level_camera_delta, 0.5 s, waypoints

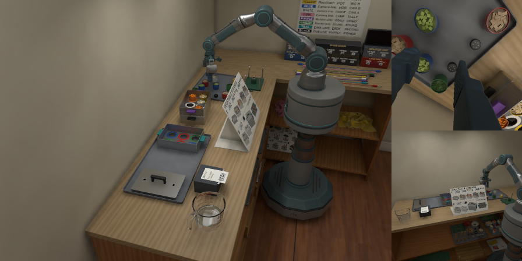R 63 992 2003, 1 100 0, 9 -1 -100, 58. Base. Camera 1116, -2 58 82, 100 3 0

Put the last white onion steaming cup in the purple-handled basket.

R533553675501534500500 B500500500
